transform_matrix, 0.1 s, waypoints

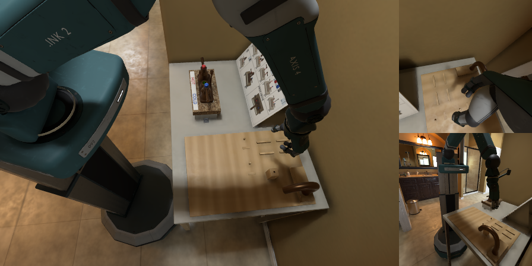R 597 204 211, -33 41 -85, 74 -45 -50, 46, tips 15 16 124, 24 78 125, 6 78 125. Base. Camera 408 -139 772, -10 46 -88, 97 26 2
matrix: 0.583 0.742 -0.331 0.597 0.797 -0.446 0.406 0.204 0.154 -0.501 -0.852 0.211; gripper: 0.046; thumb: 0.015 0.016 0.124; index: 0.024 0.078 0.125; middle: 0.006 0.078 0.125
base: 0.000 0.000 0.000

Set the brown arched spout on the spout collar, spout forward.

matrix: 0.756 0.586 -0.292 0.642 0.646 -0.593 0.481 0.164 0.109 -0.552 -0.827 0.210; gripper: 0.045; thumb: 0.015 0.017 0.124
base: 0.000 0.000 0.001
